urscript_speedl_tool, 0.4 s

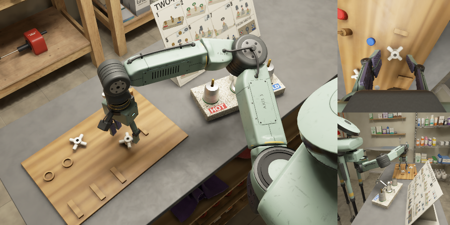R -143 882 583, 1 100 0, 85 -1 -53, 64. Base. Camera 943, -1 80 60, 100 1 0

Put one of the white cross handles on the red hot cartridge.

speedl(in_tool([0.004, 0.001, 0.054, 0.00, 0.00, -0.02]), a=5)
rq_move(118)
set_base([0.000, 0.000, 0.000])
